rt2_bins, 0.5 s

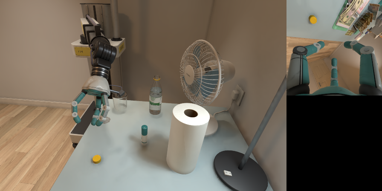R 837 309 934, 70 -4 -71, 71 8 70, 59, tips 0 -38 147, 32 19 146, -32 19 146. Camera 1218 526 1279, -85 -9 -52, -12 99 1

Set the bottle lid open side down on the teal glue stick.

0 128 128 88 128 128 128 149 128 128 128 128 128 128 128 128 128
